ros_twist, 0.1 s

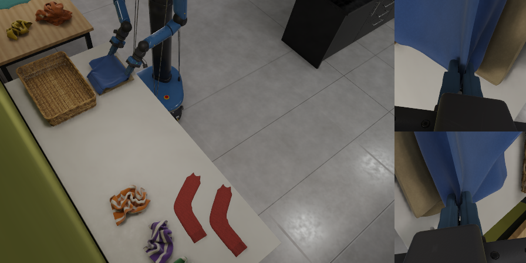R 340 -167 869, 55 -32 -77, 67 -39 63, 7. L 457 27 868, 55 -32 -78, -67 39 -63, 7. Base. Camera 1776 951 2554, -54 -15 -83, -38 92 8

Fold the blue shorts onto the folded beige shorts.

right_twist: {linear: {x: -0.061, y: 0.035, z: -0.055}, angular: {x: -0.07, y: -0.09, z: 0.04}}
right_gripper: {position: 0.005}
left_twist: {linear: {x: -0.061, y: 0.033, z: -0.055}, angular: {x: -0.05, y: -0.13, z: 0.00}}
left_gripper: {position: 0.005}
cmd_vel: {linear: {x: 0.000, y: 0.000}, angular: {z: 0.00}}
